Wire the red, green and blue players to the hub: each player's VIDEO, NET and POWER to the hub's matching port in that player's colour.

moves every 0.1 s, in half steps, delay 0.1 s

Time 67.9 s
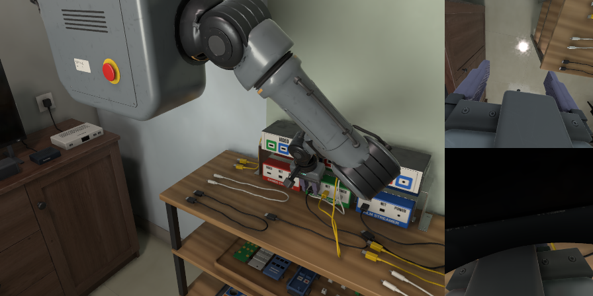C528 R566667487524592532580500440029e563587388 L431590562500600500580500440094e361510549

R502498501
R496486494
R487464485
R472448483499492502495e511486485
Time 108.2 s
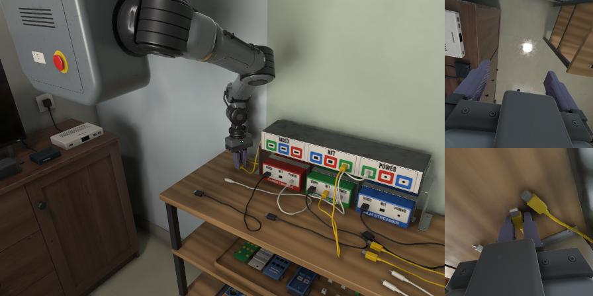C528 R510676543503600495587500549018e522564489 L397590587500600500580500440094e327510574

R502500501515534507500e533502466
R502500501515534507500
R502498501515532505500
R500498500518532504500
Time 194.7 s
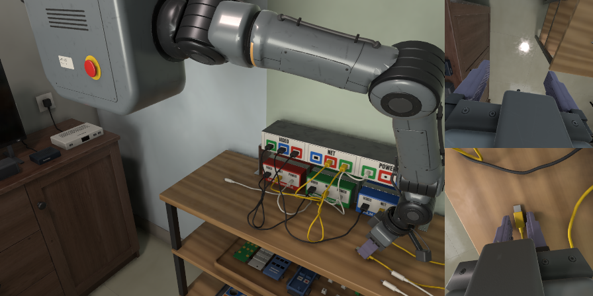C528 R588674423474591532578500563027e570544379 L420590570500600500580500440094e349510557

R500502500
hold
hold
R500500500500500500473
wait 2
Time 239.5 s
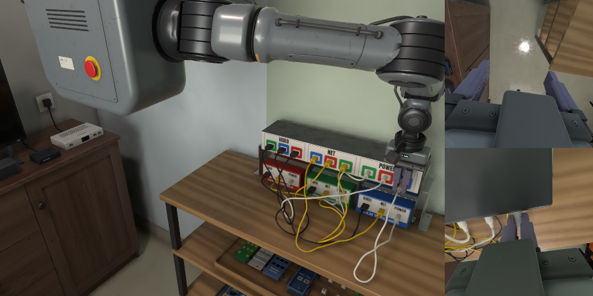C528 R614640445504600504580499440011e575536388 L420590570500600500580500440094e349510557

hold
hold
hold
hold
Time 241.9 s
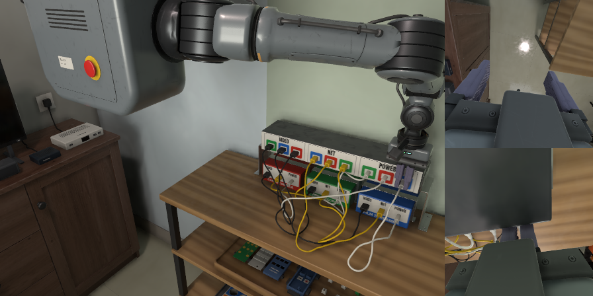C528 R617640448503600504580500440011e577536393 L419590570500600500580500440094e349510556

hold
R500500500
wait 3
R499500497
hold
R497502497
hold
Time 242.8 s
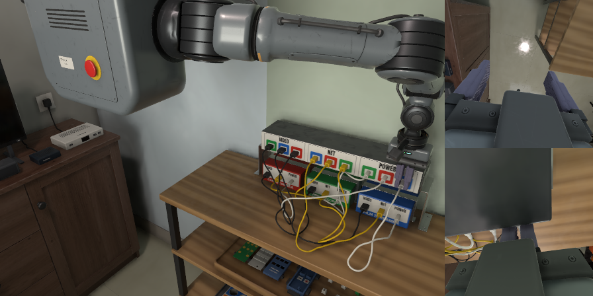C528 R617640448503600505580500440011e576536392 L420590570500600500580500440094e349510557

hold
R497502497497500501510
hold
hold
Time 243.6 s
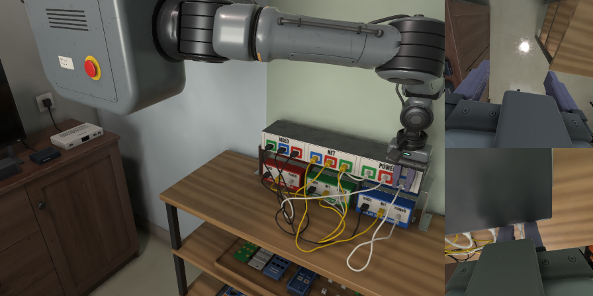C528 R616640447503600504580500440021e576536392 L420590570500600500580500440094e349510557

R494460493
R475446487505500498529
R450448484512500492500
R425464482517500486500
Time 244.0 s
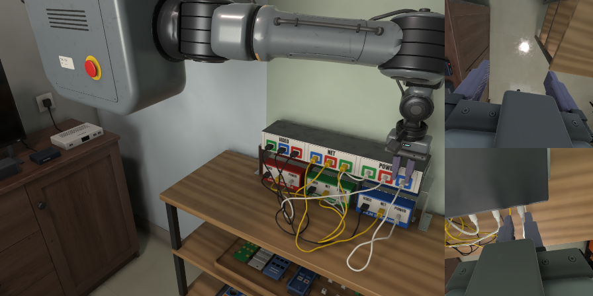C528 R613632446505600507580500440021e575533386 L420590570500600500580500440094e349510557

R409480488523500484500
R402490489525500483500
R398492489526500481500
R398490489526500481500e432480417
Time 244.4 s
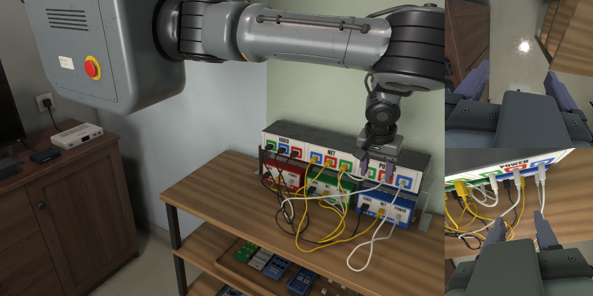C528 R593627443518595523580500440050e564529364 L420590570500600500580500440094e349510557

R399490492525498483500e430482427
R411492493523498484500e437486441
R433492494517500488500e452484461
R459496494510500493500
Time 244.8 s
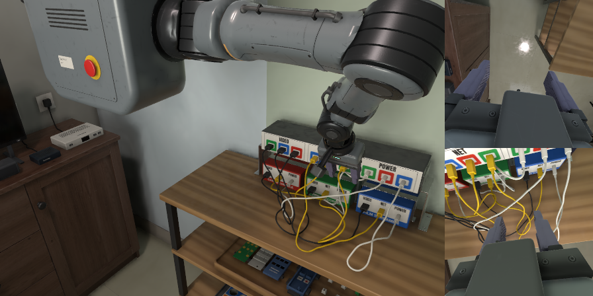C528 R572625440530587539580499440050e549525349 L419590570500600500580500440094e349510557

R485496500506500496500
hold
hold
hold
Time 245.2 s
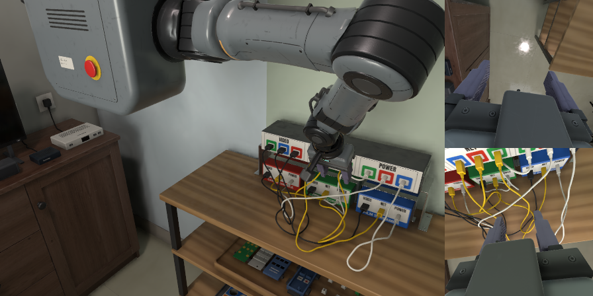C528 R569625440532585542580500440050e546523346 L420590570500600500580500440094e349510557

hold
R502500501
hold
hold
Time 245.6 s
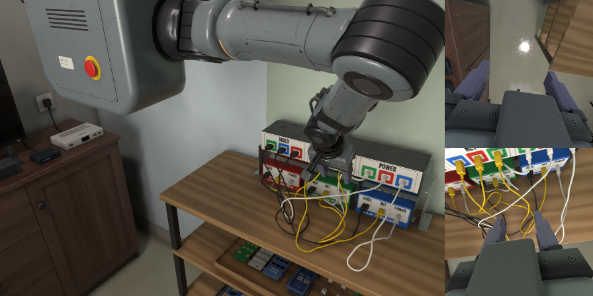C528 R569625440532585542580500440050e546523346 L420590570500600500580500440094e349510557

hold
hold
hold
hold
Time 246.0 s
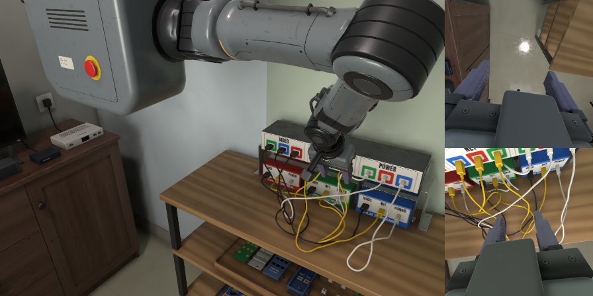C528 R569625440532585542580500440050e546523346 L420590570500600500580500440094e349510557

done
